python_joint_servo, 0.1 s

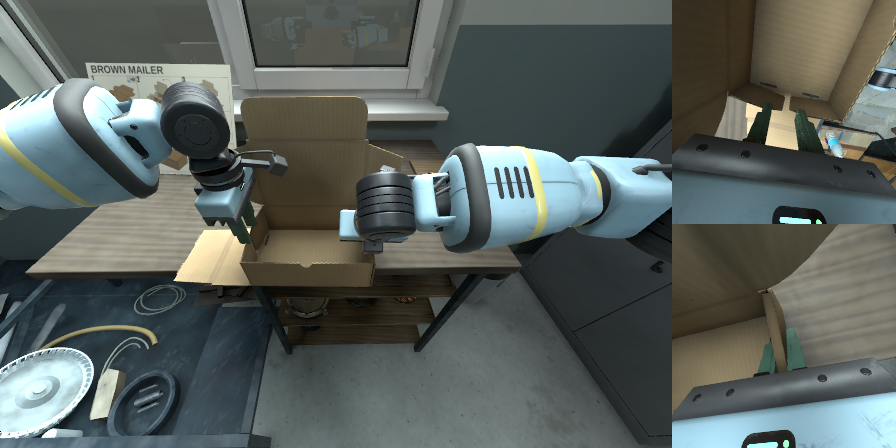R joints 132 24 -99 111 60 -82 93, 562 -65 791, 53 -2 -85, -4 -100 0, 9. L joints 131 38 -85 103 91 -94 -27, 540 170 838, 7 0 -100, -100 2 -7, 33. Torso joints 247. Base. Head 0 45. Camera 241 0 1149, 71 0 -71, 0 -100 0
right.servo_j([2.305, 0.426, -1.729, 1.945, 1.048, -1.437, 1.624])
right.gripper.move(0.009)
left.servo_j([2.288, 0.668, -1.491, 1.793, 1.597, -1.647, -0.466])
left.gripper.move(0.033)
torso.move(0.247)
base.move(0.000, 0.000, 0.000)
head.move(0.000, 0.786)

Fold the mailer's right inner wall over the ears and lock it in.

right.servo_j([2.305, 0.422, -1.726, 1.939, 1.045, -1.438, 1.633])
right.gripper.move(0.000)
left.servo_j([2.266, 0.666, -1.508, 1.791, 1.581, -1.629, -0.468])
left.gripper.move(0.035)
